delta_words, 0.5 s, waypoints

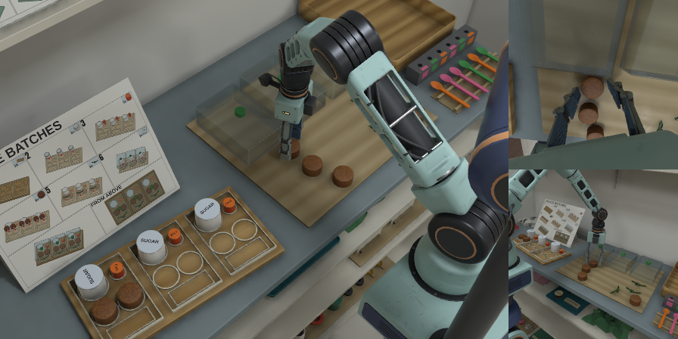R 93 1205 1034, 1 100 0, 39 0 92, 64. Base. Camera 1251, 0 79 62, 100 0 0

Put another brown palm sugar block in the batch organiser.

R right 0 close 20
